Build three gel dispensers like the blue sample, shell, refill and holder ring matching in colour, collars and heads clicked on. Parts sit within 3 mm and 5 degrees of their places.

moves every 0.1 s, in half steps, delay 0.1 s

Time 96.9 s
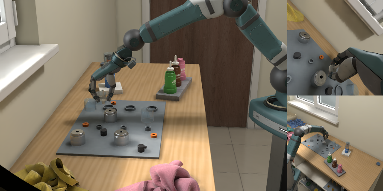C520 R464622591499600500400499501020t515529624i524564625m506564625e577541595

R530472615501520497500
R534472614502518499500
R539474611500520500500
R543476610500520500500
R547478610500520500500
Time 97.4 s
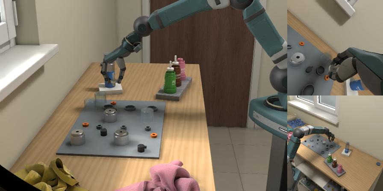C520 R473616618500600500402500518020t515529624i524564625m506564625e585536602

R551478609502520499500
R557478607502520499500
R560480603500522500500
R563480602500522500500
R569482600499522498500
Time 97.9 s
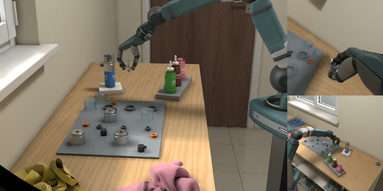C520 R487610644499600500407499536020t515529624i524564625m506564625e595532607

R573482598501522497500
R578482594502522499500
R581484591502522499500
R585486587502522499500
R587488584499522498500
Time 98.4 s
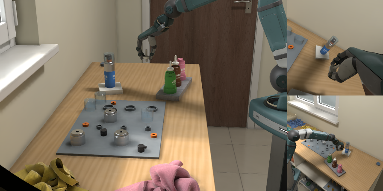C520 R507606667499600500416500554020t515529624i524564625m506564625e605528609

R591488580499524498500
R596490576500524500500
R599494571502524499500
R596500565502522499500
R586506555501520497500
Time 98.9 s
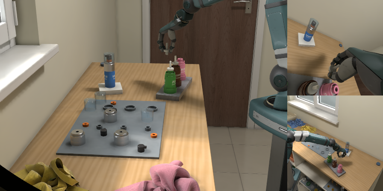C520 R530604684499600500429500570020t515529624i524564625m506564625e614526608

R570512541499516498500
R547522527499510498500
R525528516
R512518508502502499500
R505508502
